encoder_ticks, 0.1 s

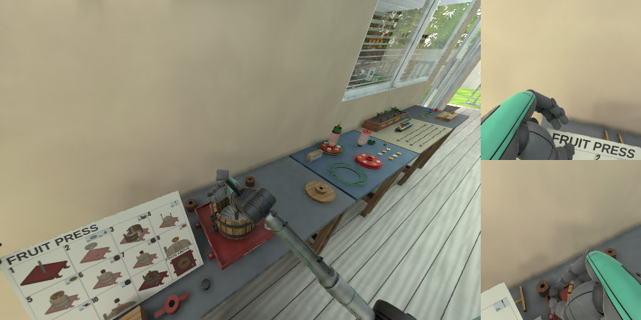R joints 16 15 -39 118 7 -62 81, 460 66 272, 19 73 -65, 97 -25 0, 4, tips 15 33 124, 16 59 125, 7 45 63, -10 43 56, -22 42 51. L joints 99 143 -111 123 102 -26 32, 286 523 305, 58 -49 -65, -64 -77 1, 28, tips 15 -25 124, 24 -68 126, 6 -68 125, -10 -40 66, -22 -39 59. Torso joints 399. Base. Camera 93 -6 675, 81 -5 -58, -6 -100 0
2233,2222,1601,3389,2129,1342,2965,4,15,33,124,16,59,125,7,45,63,-10,43,56,-22,42,51,3180,3678,784,3447,3204,1758,2417,28,15,-25,124,24,-68,126,6,-68,125,-10,-40,66,-22,-39,59,399,0,0,2048

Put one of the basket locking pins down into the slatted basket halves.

2217,2224,1594,3372,2114,1368,2965,0,17,43,121,17,49,122,7,45,63,-10,43,55,-22,42,51,3180,3678,785,3447,3204,1758,2417,28,14,-25,124,24,-68,126,6,-68,125,-10,-40,66,-21,-39,59,399,0,0,2048
